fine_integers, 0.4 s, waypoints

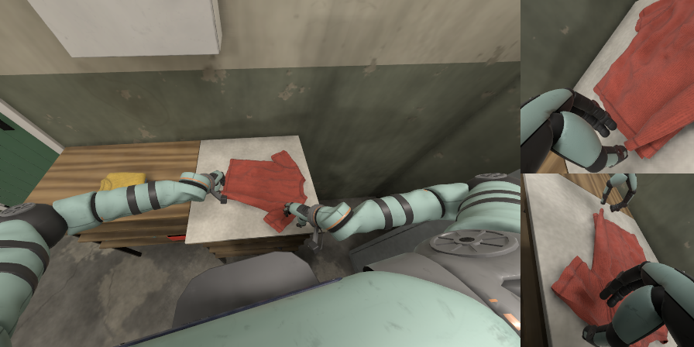R 270 -186 48, 3 1 -100, 89 46 3, 35, tips 13 15 104, 18 63 105, 3 63 105. L 451 40 50, 4 -2 -100, -92 40 -4, 21, tips 12 -23 104, 17 -56 105, 4 -57 105. Base. Head -14 52. Camera 91 -19 623, 56 -15 -82, -24 -97 1
26952,-18607,4819,16183,26735,410,3526,1284,1542,10435,1762,6331,10491,339,6326,10474,45076,4020,5039,-17110,26095,-535,2091,1236,-2318,10404,1742,-5634,10486,390,-5705,10499,0,0,0,-2428,9077

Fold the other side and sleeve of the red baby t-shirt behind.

27349,-16753,5335,19320,24503,405,3547,1290,1516,10436,1765,6278,10490,337,6319,10478,44176,3848,5355,-17063,26046,-614,2327,1225,-2107,10438,1739,-5762,10479,393,-5765,10513,-3,-26,0,-2428,9066
